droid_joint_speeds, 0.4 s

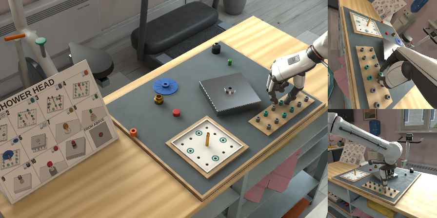R joints 38 4 112 19 77 -123, 495 -170 904, 0 0 -100, 71 71 -1, 7, tips 21 46 177, 22 86 178, 9 62 105, -14 57 94, -30 56 85. Torso joints 373. Base. Camera -118 938 2008, 54 -48 -69, -67 -75 0

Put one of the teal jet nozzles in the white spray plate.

[0.00, -0.01, 0.01, 0.00, 0.00, 0.00, 0.99, 0.000, 0.015, 0.000, 0.000, -0.010, 0.001, 0.000, 0.000, 0.000, 0.000, 0.000, 0.000, 0.000, 0.000, 0.000, 0.000, 0.000, 0.000, 0.000]
